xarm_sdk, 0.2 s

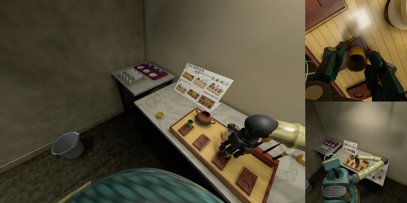R 482 -256 102, 0 0 -100, 26 -96 0, 47. Base. Camera 128 31 654, 69 28 -67, 38 -93 0
arm.set_servo_cartesian([482.3, -256.4, 102.2, 179.8, -0.1, 15.2])
arm.set_gripper_position(358)
base.move(0.0, 0.0, 0.0)

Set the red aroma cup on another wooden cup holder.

arm.set_servo_cartesian([482.4, -256.6, 130.2, 179.8, -0.1, 15.2])
